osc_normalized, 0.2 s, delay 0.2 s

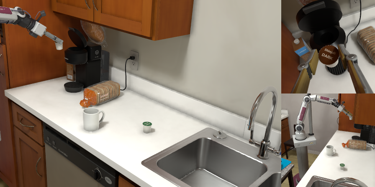R 308 619 332, 54 63 -55, 73 -68 -6, 46. Camera 993 -1252 819, -9 92 -38, 99 12 6

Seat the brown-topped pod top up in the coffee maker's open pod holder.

[0.001, 0.003, 0.002, 0.008, -0.005, 0.013, 0.40]
